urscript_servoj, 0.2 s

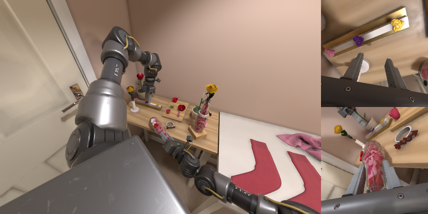R joints 63 -16 -115 85 19 -21 -73, 343 361 51, 13 98 -16, 75 -20 -63, 36. L joints -45 127 4 78 -59 32 -85, 420 671 102, -15 6 -99, -13 -99 -4, 46. Torso joints 620. Base. Head 54 39. Camera 101 70 567, 46 63 -63, 81 -59 0
servoj([1.0987, -0.2723, -2.0109, 1.4791, 0.3282, -0.3710, -1.2685]) # right
rq_move(171) # right
servoj([-0.7809, 2.2115, 0.0742, 1.3699, -1.0224, 0.5594, -1.4753]) # left
rq_move(149) # left
set_torso([0.620])
set_base([0.000, 0.000, 0.0000])
set_head([0.9420, 0.6829])

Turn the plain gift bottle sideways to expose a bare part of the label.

servoj([1.0866, -0.2751, -2.0119, 1.4865, 0.3379, -0.3817, -1.4593]) # right
rq_move(192) # right
servoj([-0.8369, 2.2466, -0.0355, 1.2507, -0.9050, 0.6189, -1.8660]) # left
set_base([0.000, 0.000, 0.0002])
